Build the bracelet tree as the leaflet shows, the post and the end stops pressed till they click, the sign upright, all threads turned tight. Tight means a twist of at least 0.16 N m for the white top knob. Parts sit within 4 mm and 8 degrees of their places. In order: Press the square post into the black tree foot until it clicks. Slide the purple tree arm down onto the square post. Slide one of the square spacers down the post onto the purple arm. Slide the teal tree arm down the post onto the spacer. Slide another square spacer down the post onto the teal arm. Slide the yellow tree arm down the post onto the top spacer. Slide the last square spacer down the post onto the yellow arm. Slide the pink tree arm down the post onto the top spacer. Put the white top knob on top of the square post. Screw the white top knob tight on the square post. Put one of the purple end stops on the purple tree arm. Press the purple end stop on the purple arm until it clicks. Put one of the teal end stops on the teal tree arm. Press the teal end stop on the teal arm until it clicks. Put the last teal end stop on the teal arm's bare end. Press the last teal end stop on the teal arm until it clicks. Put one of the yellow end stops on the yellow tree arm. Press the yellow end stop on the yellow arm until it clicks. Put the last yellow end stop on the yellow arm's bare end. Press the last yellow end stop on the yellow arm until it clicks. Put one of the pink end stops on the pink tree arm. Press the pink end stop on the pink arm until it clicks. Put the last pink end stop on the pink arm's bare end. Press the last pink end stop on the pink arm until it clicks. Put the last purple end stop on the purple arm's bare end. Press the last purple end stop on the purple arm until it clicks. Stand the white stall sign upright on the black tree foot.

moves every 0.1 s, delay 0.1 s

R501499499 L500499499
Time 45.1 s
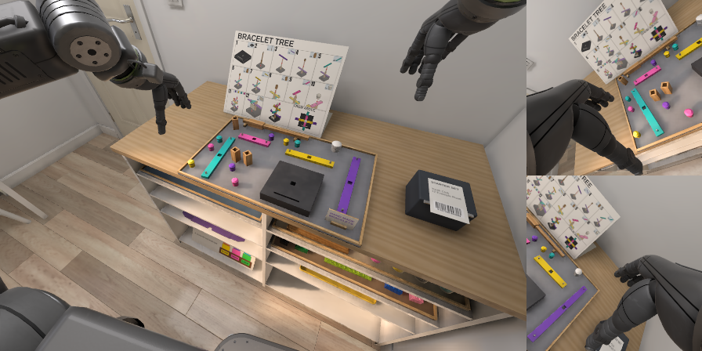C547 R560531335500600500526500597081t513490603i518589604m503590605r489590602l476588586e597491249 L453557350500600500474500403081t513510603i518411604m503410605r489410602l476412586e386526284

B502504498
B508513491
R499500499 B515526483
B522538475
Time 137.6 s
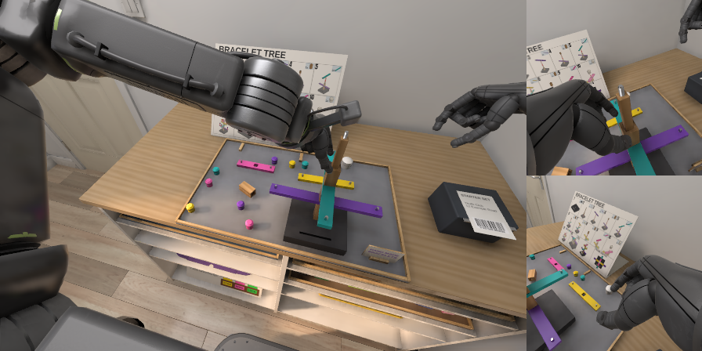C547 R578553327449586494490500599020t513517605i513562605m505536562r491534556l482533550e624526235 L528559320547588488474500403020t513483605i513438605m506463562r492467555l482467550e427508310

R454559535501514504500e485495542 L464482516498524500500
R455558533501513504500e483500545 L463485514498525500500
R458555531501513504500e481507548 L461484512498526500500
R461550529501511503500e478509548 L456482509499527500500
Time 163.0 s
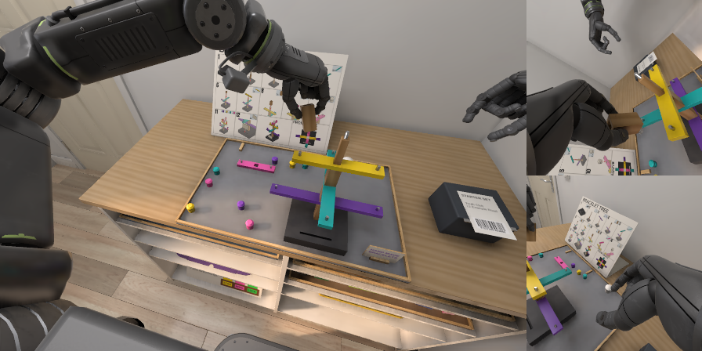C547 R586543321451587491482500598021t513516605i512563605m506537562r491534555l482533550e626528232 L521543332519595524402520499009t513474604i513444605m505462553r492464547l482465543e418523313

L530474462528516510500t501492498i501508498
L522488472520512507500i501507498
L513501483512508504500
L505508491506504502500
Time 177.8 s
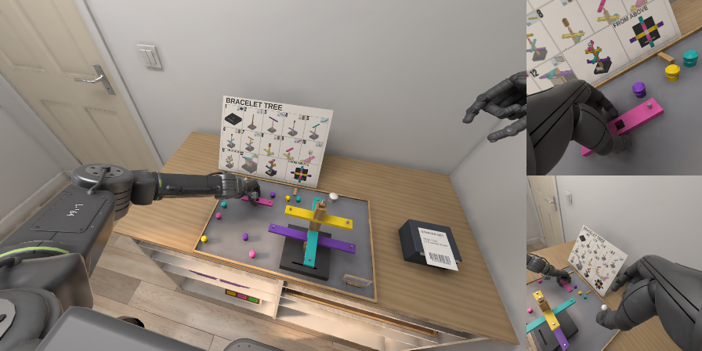C547 R586543320451587491482500598021t513516605i512563605m506537562r491534555l482533550e625528231 L494658369528596492474500404020t513483605i513438605m505464562r491466556l482467550e422576313

hold
Lt500497500i500502500
Lt500495500i500504500
Li500504500
Lt500494500i500504500
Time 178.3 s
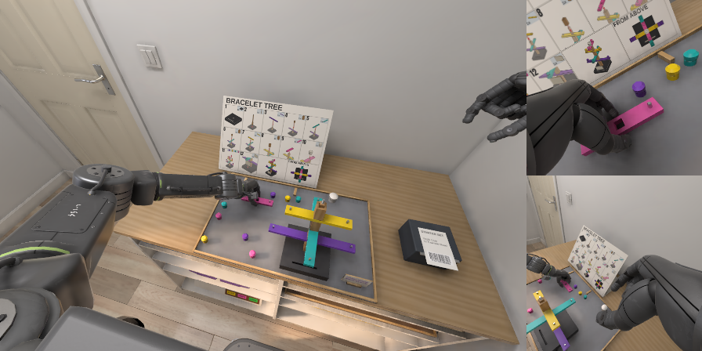C547 R586543321451587491482500598021t513516605i512563605m506537562r491534555l482533550e625528232 L494658369528596492474500404016t513481605i513441605m505464562r491466556l482467550e422576313

Lt499494500i499504500
Li500504500
Lt499494499i500505500
Lt499496499i500501500
Lt500491497i501506498m500500499r501500499
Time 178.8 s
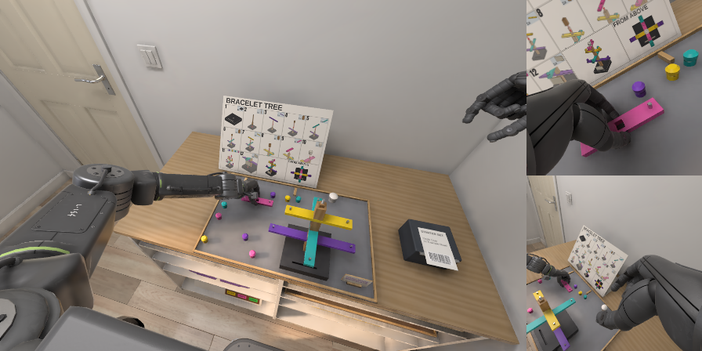C547 R586543321451587491482500598021t513516605i512563605m506537562r491534555l482533550e625528232 L494658369528596492474500404012t513478605i513444606m505464562r491466556l482467550e422576313

Lt501485496i502512496m500500497r501500497l501500498
Lt500483495i502515495
Lm500500497
Lm500500497r500500498l501499498
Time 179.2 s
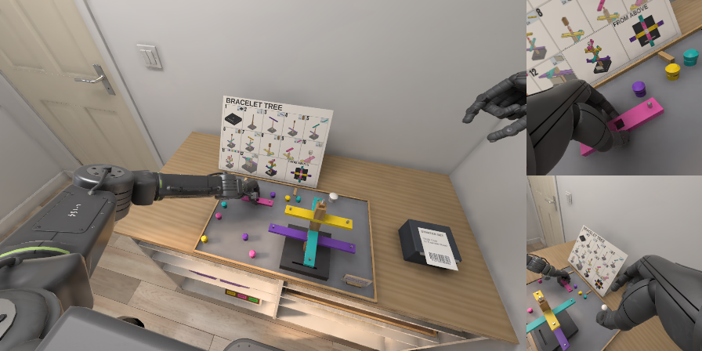C547 R586543321451587491482500598021t513516605i512563605m506537562r491534555l482533550e625528231 L494658369528596492474500404010t514476604i513445605m505463559r492466553l482467548e423576313

Lt501485496r500500498
Lm500500497r500500498l500500498
Lr500500498l500500498
hold
L500497499m500500498r499500498l500500498
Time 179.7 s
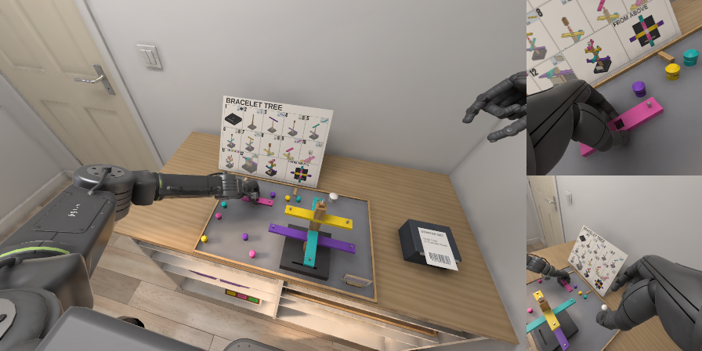C547 R586543321451587491482500598021t513516605i512563605m506537562r491534555l482533550e625528231 L494658369528596492474500404010t514476605i513445605m506463555r492466550l482467545e423576313

L500492499
L501479499499502500500t500487496i502512496m500499498r500499498l500499499
L501464497498504501500t500492498i502508498
L504452492496508501500t500493499i501506499
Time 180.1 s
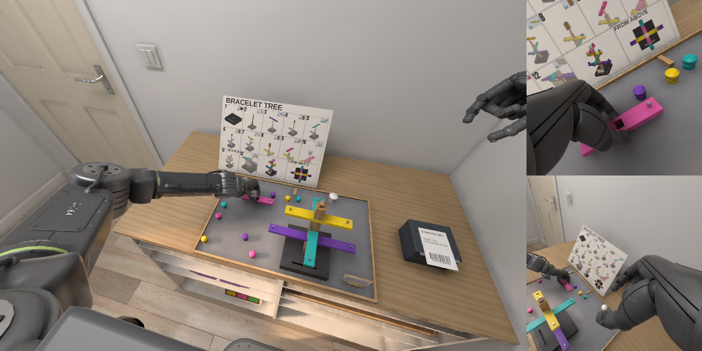C547 R586543321451587491482500598021t513516605i512563605m506537562r491534555l482533550e625528231 L494654369528596492473499404010t513476605i513445605m506463553r492466548l482466544e422575313

L507444487494512500500t500493498i501507498m500500501r499499500e493454511
L511441482492516499500t500491498i501509498l500499500
L514440478492520498500t501489497i502511497m499500500r500499499
L515441475493523498500t501488497i502512497m500500499r500499499
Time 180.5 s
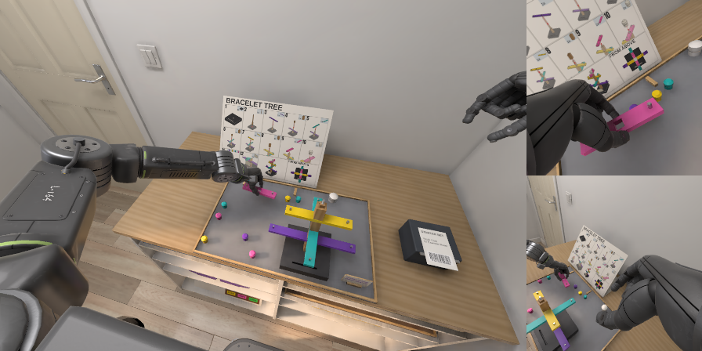C547 R586543320451587491482500598021t513516605i512563605m506537562r491534555l482533550e626528231 L497637365526595482460494408011t513477605i513444605m506463554r491465548l482465543e418562316

L516441473495526497500t502486496i502513496
L518442471496528497500t502485495i502515495l500500499
L520443469498529496500
L522445468499531496500
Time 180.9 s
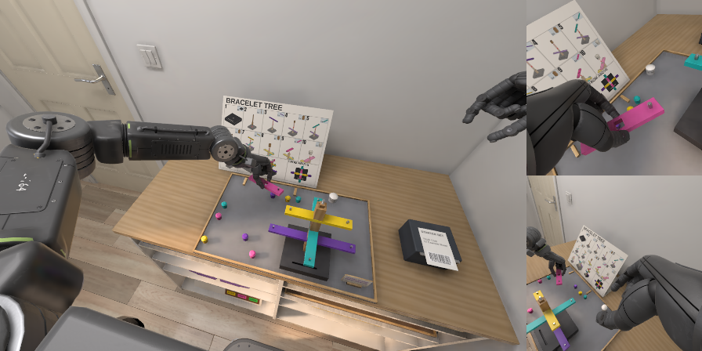C547 R586543320451587491482500598021t513516605i512563605m506537562r491534555l482533550e626528231 L503615354521593469433491426010t514476604i513445605m506463553r491464547l482465543e415550316

L524447466500532496500t501485496
L527449464501534496500e513491507
L530452462502535496500e521490509
L533457460503536497500
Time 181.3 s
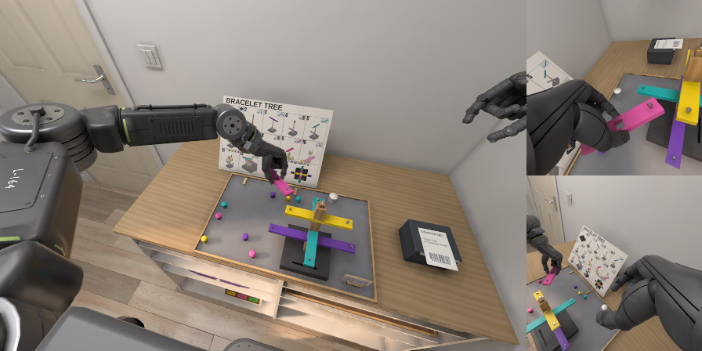C547 R586543321451587491482500598021t513516605i512563605m506537562r491534555l482533550e626528231 L510601345514593465413494451010t513476605i513445605m506463553r491464547l482465542e417547316

L537461458504537497500
L540466457504537497500
L541470457505537498500
L539476459505534498500
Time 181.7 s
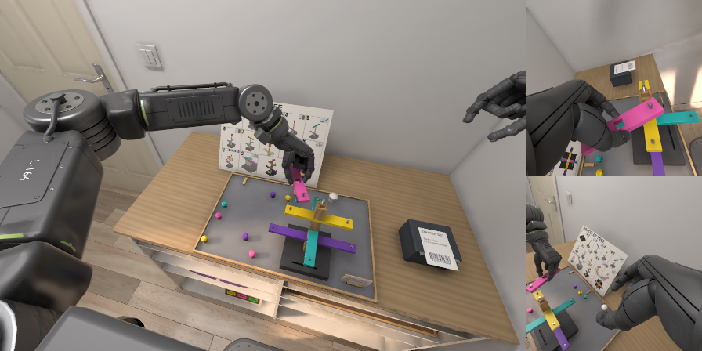C547 R586543321451587491482500598021t513516605i512563605m506537562r491534555l482533550e625528231 L524587330500594467400498496010t513476605i513445605m506463553r491464547l482465542e430544321

L534484464504529498500e543494508
L525494473503522499500t502490497i501510497e534498505
L515505483502513499500t501494498i500506498
L506510491501507499500m500500501l500500501
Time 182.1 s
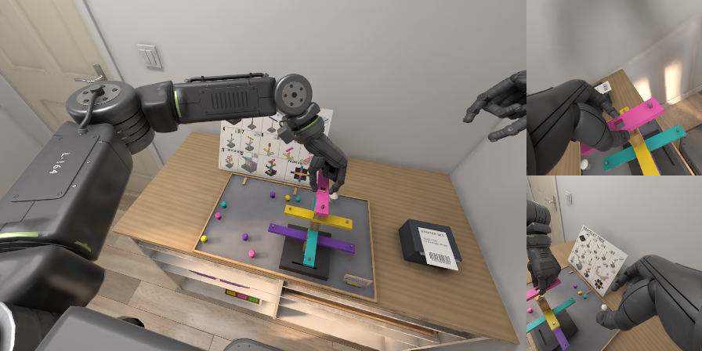C547 R586543320451587491482500598021t513516605i512563605m506537562r491534555l482533550e625528231 L532583321493596472403499522010t514477605i513445605m506463553r491464547l482465542e440542323

Lr500500501
hold
L499501499
hold
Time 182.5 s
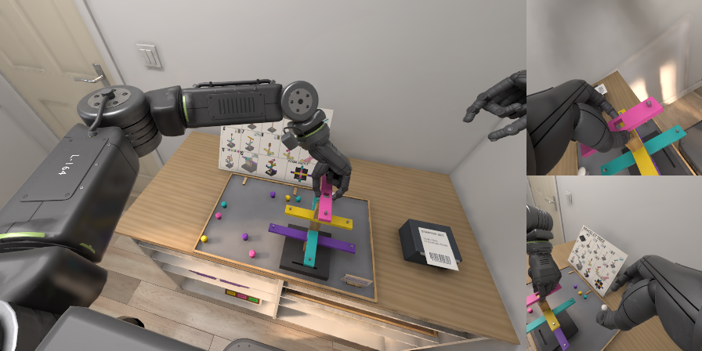C547 R586543320451587491482500598021t513516605i512563605m506537562r491534555l482533550e625528231 L534586319492596472404500526011t514477604i513444605m506463554r492464548l481465543e443544324

hold
hold
hold
L497499500
hold
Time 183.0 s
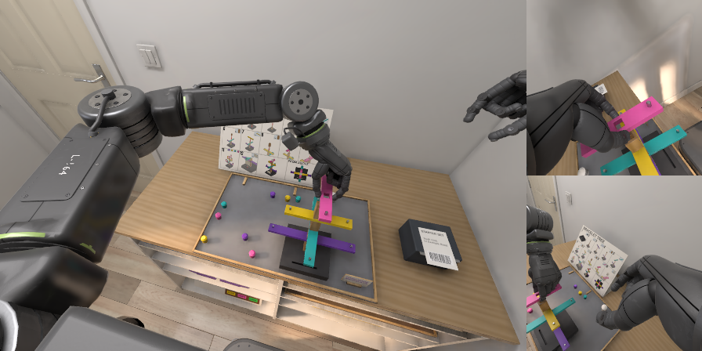C547 R586543320451587491482500598021t513516605i512563605m506537562r491534555l482533550e625528231 L534586320492596472403500526011t514477604i513444605m506463554r492464548l481465543e443544324

L497499499
hold
L498500499
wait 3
L498500499500499499500
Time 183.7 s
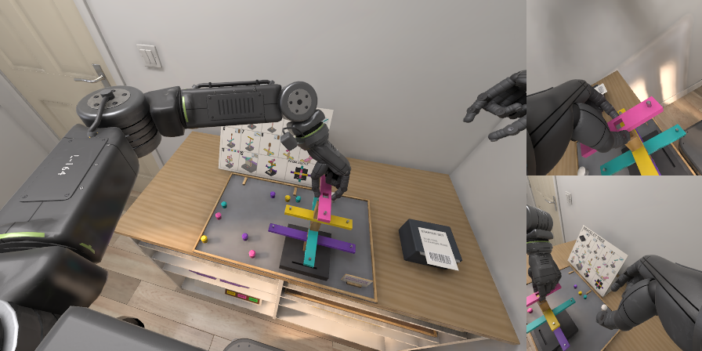C547 R586543320451587491482500598021t513516605i512563605m506537562r491534555l482533550e625528231 L533586320492596472403500526011t514477604i513444605m506463554r492464548l481465543e442544324

L498502499
L497504499500498498500
L497505499
L497505499
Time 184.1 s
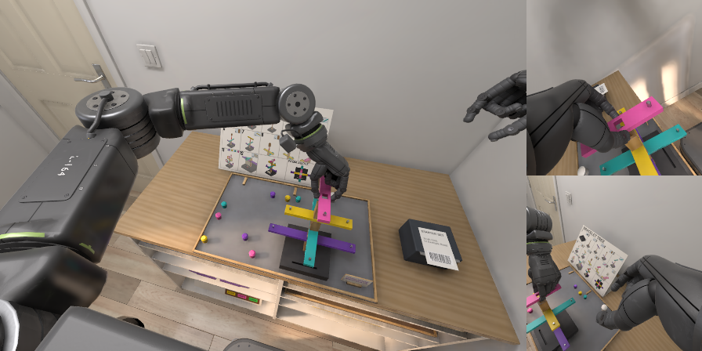C547 R586543320451587491482500598021t513516605i512563605m506537562r491534555l482533550e625528231 L533587320494596472403501525011t514477604i513444605m506463554r492464548l481465543e441545324

L498505499
L499506499
L499506499
L499506499
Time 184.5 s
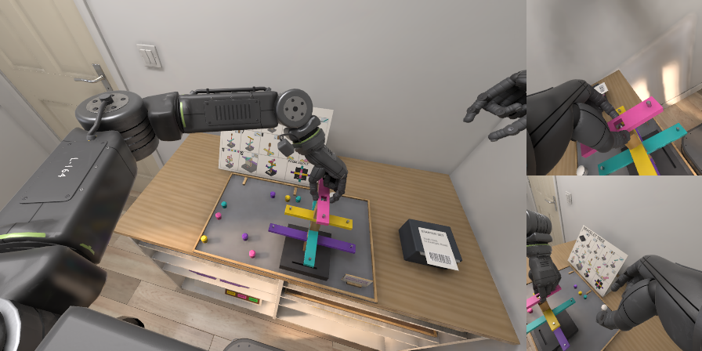C547 R586543320451587491482500598021t513516605i512563605m506537562r491534555l482533550e625528231 L533589320494596472403501524011t514477604i513444605m506463554r492464548l481465543e441546323

L498506499500499500500
L498506499
L498505499
L499504499
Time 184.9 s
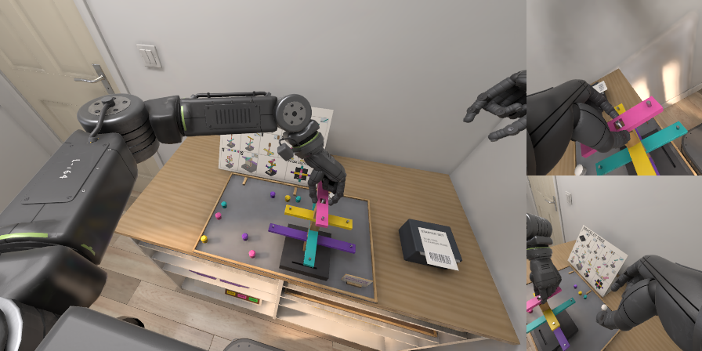C547 R586543320451587491482500598021t513516605i512563605m506537562r491534555l482533550e625528231 L533591320495596472403501524011t514477604i513444605m506463554r492464548l481465543e441547323

hold
hold
Lt499493499m500500501l501501501
hold
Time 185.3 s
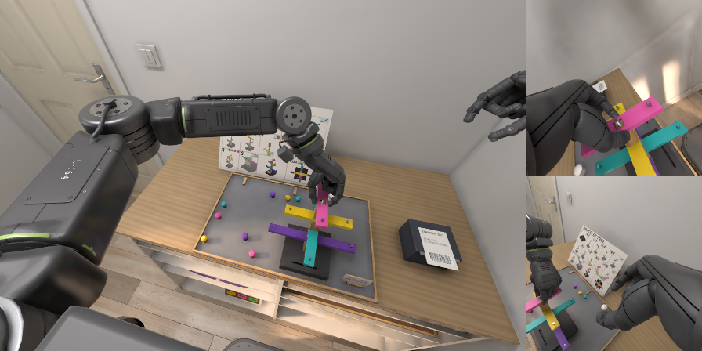C547 R586543320451587491482500598021t513516605i512563605m506537562r491534555l482533550e625528231 L533592320495596472403501523011t514477604i513444605m506463554r492464548l481465543e441548323

hold
L498500499500502500500
L498500499500503499500
L499500499499506499500
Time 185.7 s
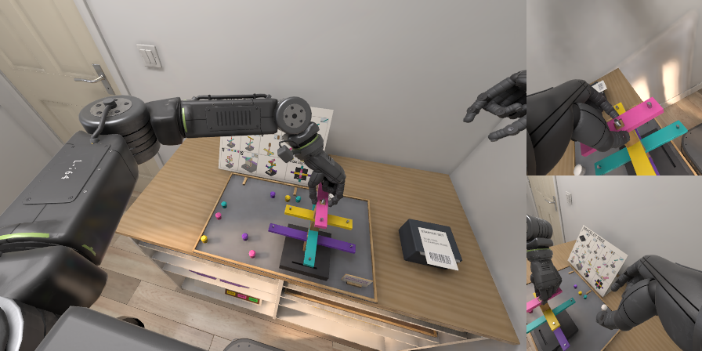C547 R586543320451587491482500598021t513516605i512563605m506537562r491534555l482533550e625528231 L533592320494596472403501525011t513477605i513444605m506463554r492464548l482466544e441548324

L499499499499507499500
L499499499500508500500
L499499499500506500500t501495499i501505499
Lt500498500i500502500
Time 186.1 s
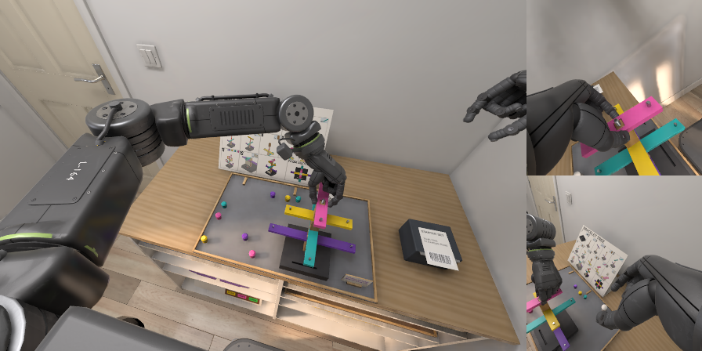C547 R586543320451587491482500598021t513516605i512563605m506537562r491534555l482533550e625528231 L533592319492596472405502533011t514477605i513444605m506463554r492464548l482466544e443550324

L499500499500502500500t499501500i500499500
Lt499501500i500499500
Lt499502500i500498500
Lt500502500i500498500
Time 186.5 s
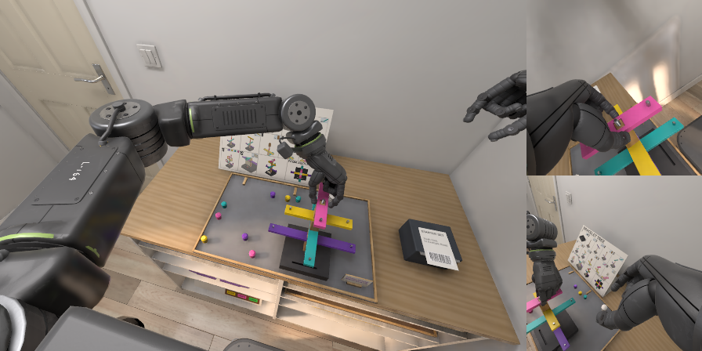C547 R586543320451587491482500598021t513516605i512563605m506537562r491534555l482533550e625528231 L533592319492596472406502534014t513479605i512442605m506463555r492464548l482466544e443550324

Lt500506500i500495500m500500501r500500501l500500501
Li500497500m500501504r500500503l500501503
L498499499i500498500m500501506r500502505l500501503
Li500499500m500500505r500501504
Lm500500504r500500502l500500502
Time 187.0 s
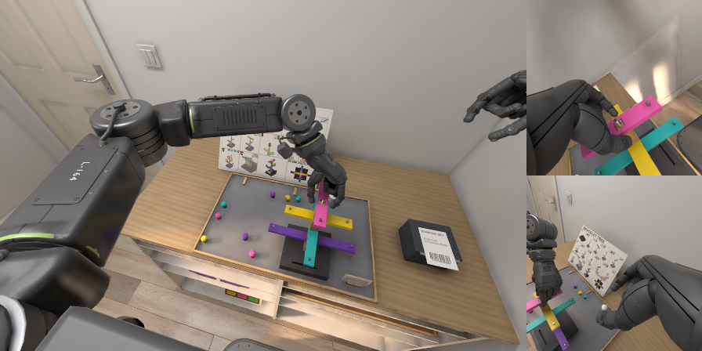C547 R586543320451587491482500598021t513516605i512563605m506537562r491534555l482533550e625528231 L533592319492596472406502534020t513484605i512439605m506464558r492465551l482467547e443550324

Lr500500502
hold
Ll500500501
Lr500501501
hold
Ll501500501
Ri500501501m499500501
Rt499494501i501508502m499500510
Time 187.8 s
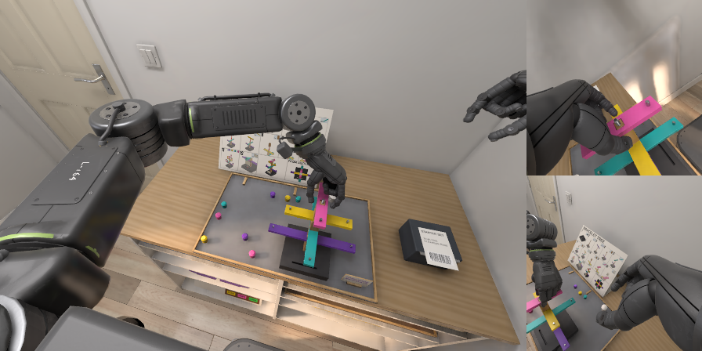C547 R586543320451587491482500598021t513516605i512563605m506537562r491534555l482533550e625528231 L533592319492596472406502534021t513484605i512438605m506464562r492467555l482467550e443550324

Rt499484501i503516501m499508527
Rt500478499i503521499m498531539
Rt500480497i505517497m500550531
Rm501538516
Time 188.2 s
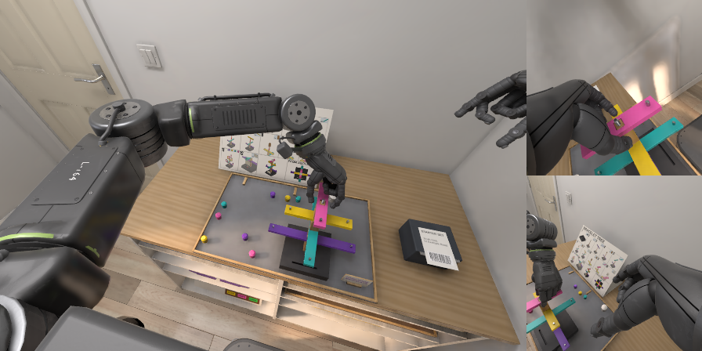C547 R586543320451587491482500598057t512498605i515583606m504554598r491534555l482533550e625528231 L533592319492596472406502534021t513484605i512438605m506464562r492467555l482467550e443550324

Ri504504499m501524502
Rm501510499
hold
R497503501500500499500t500510501i500490501m500494499 L499497500
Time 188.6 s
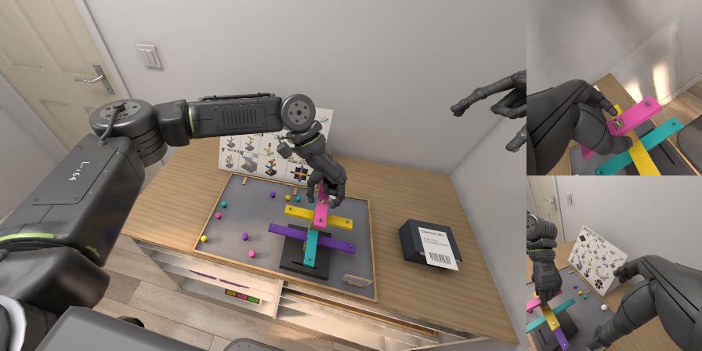C547 R586543320451587491482500598081t512490603i520589604m505588606r491534555l482533550e625528231 L533592319492596472406502534021t513484605i512438605m506464562r492467555l482467550e443550324

R496511505500501498500t500516501i500485501m500489500 L500493501
R492525513499502496500t500515501i500487500m500488500 L500484504500499500500e501490500
R488542522499503493500t500513500i500489500m500488500 L499474507499497500500e500484500
R485556530499505490500t500507500i500495500m500488500 L488471511498492500500t500496499i501502500
